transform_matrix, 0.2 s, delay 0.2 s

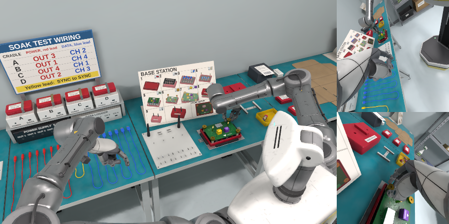R 612 -375 55, 0 0 -100, -21 -98 0, 18, tips 15 32 134, 26 66 136, 7 66 136, -11 47 60. L 512 322 231, 0 14 -99, -6 99 14, 0, tips 27 -85 102, 31 -119 131, 6 -44 70, -11 -41 63. Base. Camera -113 455 998, 65 -40 -65, -54 -84 -1
right matrix: 0.978 -0.210 -0.003 0.612 -0.210 -0.978 -0.002 -0.375 -0.003 0.003 -1.000 0.055; gripper: 0.018; thumb: 0.015 0.032 0.134; index: 0.026 0.066 0.136; middle: 0.007 0.066 0.136; ring: -0.011 0.047 0.060
left matrix: -0.998 -0.065 0.001 0.512 -0.064 0.987 0.144 0.322 -0.010 0.144 -0.990 0.231; gripper: 0.000; thumb: 0.027 -0.085 0.102; index: 0.031 -0.119 0.131; middle: 0.006 -0.044 0.070; ring: -0.011 -0.041 0.063
base: 0.000 0.000 0.000

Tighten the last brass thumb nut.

right matrix: 0.845 0.534 0.005 0.612 0.534 -0.845 0.001 -0.375 0.005 0.002 -1.000 0.055; gripper: 0.025; thumb: 0.015 0.029 0.134; index: 0.026 0.070 0.136; middle: 0.007 0.070 0.136
left matrix: -0.998 -0.065 0.001 0.512 -0.064 0.987 0.145 0.322 -0.011 0.145 -0.989 0.231; thumb: 0.027 -0.085 0.103; middle: 0.006 -0.043 0.070; ring: -0.010 -0.040 0.064
